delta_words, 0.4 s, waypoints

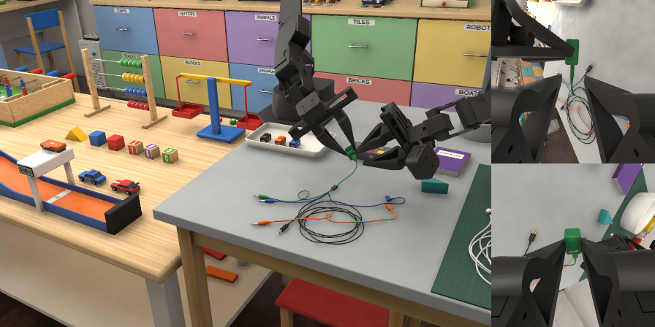R 180 433 884, 55 79 -27, 82 -58 -1, 17. L 203 433 846, -78 53 34, 56 83 -1, 28. Camera 1275, -3 45 89, 100 6 0

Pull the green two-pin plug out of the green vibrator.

R right 0 tipaway 0 close 10 L left 12 down 8 away 6 tipaway 0 close 1
